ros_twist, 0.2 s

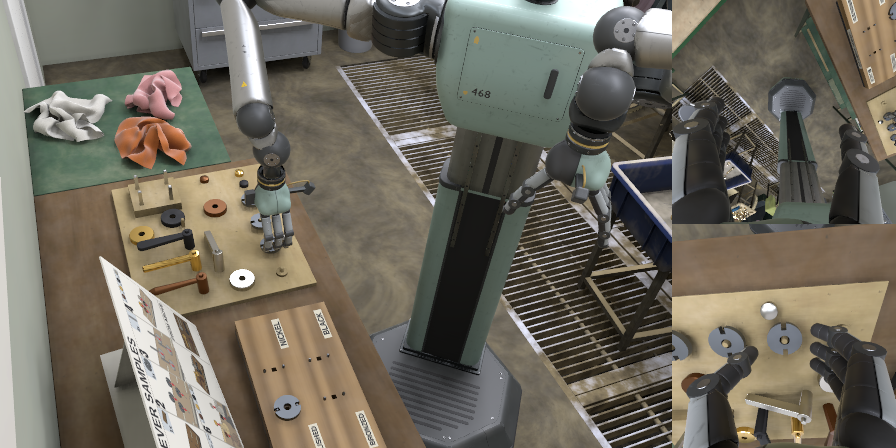R 237 -436 60, 0 0 -100, 77 63 0, 60, tips 0 -40 145, 23 38 147, 0 38 146, -23 39 146. L 394 116 428, 0 0 -100, 0 -100 0, 126, tips 0 76 145, 23 -74 147, 0 -74 147, -23 -74 147. Base. Camera 1307 -10 1160, -71 -18 -68, -31 95 6

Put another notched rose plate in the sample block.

right_twist: {linear: {x: 0.000, y: 0.002, z: -0.045}, angular: {x: -0.04, y: 0.02, z: -0.05}}
right_gripper: {position: 0.061}
right_thumb: {thumb_x: 0.000, thumb_y: 0.000, thumb_z: 0.000}
right_index: {index_x: 0.000, index_y: 0.000, index_z: 0.000}
right_middle: {middle_x: 0.000, middle_y: 0.000, middle_z: 0.000}
right_ring: {ring_x: 0.000, ring_y: 0.000, ring_z: 0.000}
left_twist: {linear: {x: -0.002, y: 0.000, z: 0.001}, angular: {x: 0.00, y: 0.00, z: 0.00}}
left_gripper: {position: 0.126}
left_thumb: {thumb_x: 0.000, thumb_y: 0.000, thumb_z: 0.000}
left_index: {index_x: 0.000, index_y: 0.000, index_z: 0.000}
left_middle: {middle_x: 0.000, middle_y: 0.000, middle_z: 0.000}
left_ring: {ring_x: 0.000, ring_y: 0.000, ring_z: 0.000}
cmd_vel: {linear: {x: 0.000, y: 0.000}, angular: {z: 0.00}}
